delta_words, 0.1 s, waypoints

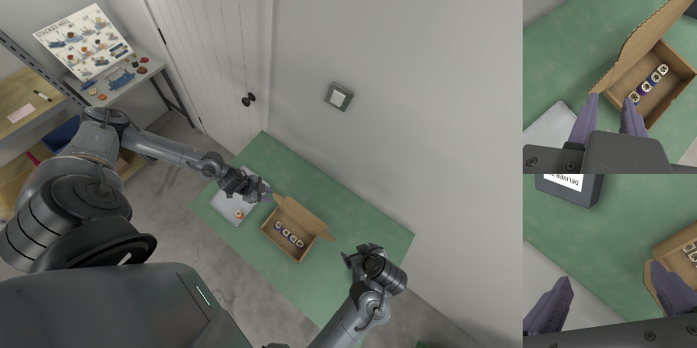R 346 741 7, 16 95 26, -93 24 -29, 94. L 27 750 221, 62 79 -2, -4 0 -100, 30. Base. Camera 986, 0 92 39, 100 0 0

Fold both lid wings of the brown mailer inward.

R left 53 up 1 away 45 tipnear 8 ccw 27 tipleft 7 L right 0 tipaway 0 B500500500
